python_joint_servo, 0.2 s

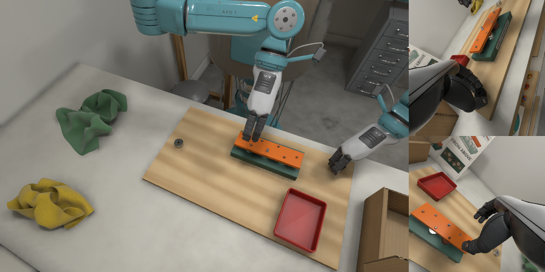R joints 104 4 -89 97 59 -99 100, 500 41 140, 0 -1 -100, 98 -19 0, 58, tips 15 11 124, 21 83 125, 4 84 125. L joints 113 68 -122 112 90 -33 -3, 489 267 32, 0 0 -100, -71 71 0, 21, tips 16 -29 124, 21 -65 125, 4 -65 124. Torso joints 266. Base. Camera 852 28 592, -53 -19 -83, -27 96 -5
right.servo_j([1.813, 0.069, -1.553, 1.686, 1.022, -1.728, 1.746])
right.gripper.move(0.058)
right.move_thumb(0.015, 0.011, 0.124)
right.move_index(0.021, 0.083, 0.125)
right.move_middle(0.004, 0.084, 0.125)
left.servo_j([1.978, 1.179, -2.136, 1.953, 1.566, -0.575, -0.055])
left.gripper.move(0.021)
left.move_thumb(0.016, -0.029, 0.124)
left.move_index(0.021, -0.065, 0.125)
left.move_middle(0.004, -0.065, 0.124)
torso.move(0.266)
base.move(0.000, 0.000, 0.000)

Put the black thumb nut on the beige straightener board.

right.servo_j([1.778, -0.041, -1.572, 1.548, 0.982, -1.685, 1.730])
right.move_thumb(0.015, 0.010, 0.124)
right.move_index(0.021, 0.084, 0.125)
left.servo_j([1.972, 1.176, -2.138, 1.953, 1.554, -0.569, -0.045])
left.gripper.move(0.005)
left.move_thumb(0.016, -0.037, 0.122)
left.move_index(0.021, -0.059, 0.123)
left.move_middle(0.004, -0.062, 0.124)
